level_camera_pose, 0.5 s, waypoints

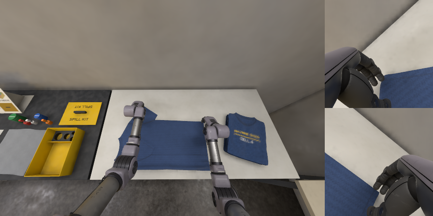R 328 823 269, 0 100 0, -1 0 100, 32, tips 15 24 124, 23 70 125, 5 70 125, -13 71 122, -33 72 109. L -175 818 396, 0 100 0, -13 0 -99, 34, tips 15 -23 124, 23 -72 126, 5 -71 125, -13 -72 122, -33 -72 110. Base. Head 0 63. Camera 885, 0 89 45, 100 0 0
R582706317500600500499500600032t500500500i500500500m500500500r500500500l500500500 L456704349500600500487500401034t500500500i500500500m500500500r500500500l500500500 B500500500 E500500

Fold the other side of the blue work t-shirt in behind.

R582713321500600500500500600032 L457713355500600501487501401034
